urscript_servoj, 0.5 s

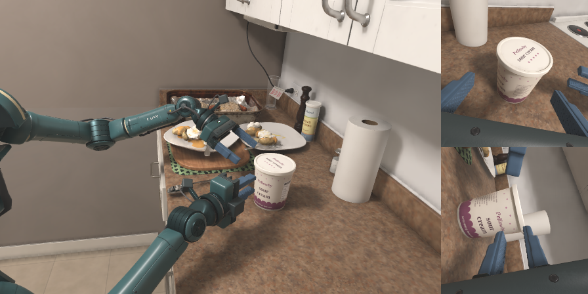R joints 44 5 -42 81 -164 22 -75, 657 71 1026, 80 60 0, 0 1 100, 26. L joints 56 38 -33 78 -102 54 -24, 682 216 1044, 69 -58 -43, -64 -77 0, 110. Torso joints 372. Camera 433 -560 1447, 20 88 -44, 98 -20 5
servoj([0.7687, 0.0887, -0.7278, 1.4165, -2.8546, 0.3889, -1.3074]) # right
rq_move(195) # right
servoj([0.9830, 0.6564, -0.5723, 1.3573, -1.7867, 0.9393, -0.4203]) # left
rq_move(0) # left
set_torso([0.372])

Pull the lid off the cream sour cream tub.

servoj([0.7687, 0.0891, -0.7275, 1.4175, -2.8542, 0.3894, -1.3066]) # right
servoj([0.9752, 0.4892, -0.6178, 1.1600, -1.8091, 0.7958, -0.5469]) # left
